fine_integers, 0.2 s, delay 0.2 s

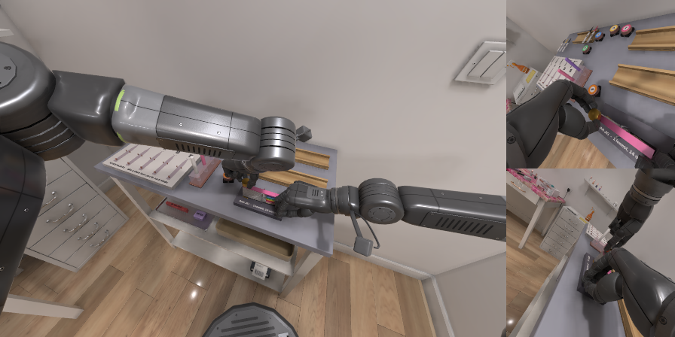R 368 -134 32, 20 37 -91, 44 80 42, 0, tips 15 44 122, 24 51 125, 6 51 125, -10 42 59, -21 41 53. L 448 -44 89, 0 0 -100, -88 -47 0, 19, tips 15 -30 125, 24 -64 126, 6 -63 125, -9 -40 63, -21 -39 57. Base. Head -8 38. Camera 140 -16 447, 70 -11 -71, -14 -99 1
36813,-13420,3177,7363,28784,6377,0,1505,4430,12193,2427,5075,12544,554,5058,12519,-978,4221,5903,-2146,4077,5345,44850,-4389,8879,-26921,16141,-41,1899,1489,-2971,12455,2369,-6391,12573,605,-6349,12500,-948,-4023,6294,-2116,-3899,5656,0,0,0,-1400,6615

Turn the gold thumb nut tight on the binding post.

36824,-13316,3155,7363,28787,6358,0,1500,4306,12191,2391,4884,12423,549,4946,12443,-985,4178,5884,-2156,4049,5322,44763,-4235,8782,-16882,26550,-58,432,1567,-3593,12347,2347,-6056,12505,606,-6247,12441,-1045,-4123,5974,-2128,-4026,5355,5,1,0,-1390,6613
